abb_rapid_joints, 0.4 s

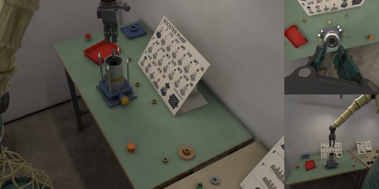R joints 155 20 8 115 -30 -46 -98, 653 -273 341, -1 0 -100, -87 -50 0, 30. Torso joints 705. Base. Camera -228 -953 1112, 60 36 -71, 52 -86 0
MoveAbsJ [155.3,19.8,8.3,115.2,-30.2,-46.1,-98.1], vmax, fine, tool0;
g_MoveTo 29.8;
Set_torso [705.1];
Set_base [0.0,0.0,0.0];

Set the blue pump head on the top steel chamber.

MoveAbsJ [155.2,19.7,8.5,115.0,-30.1,-46.2,-98.0], vmax, fine, tool0;
Set_base [19.5,1.3,7.8];
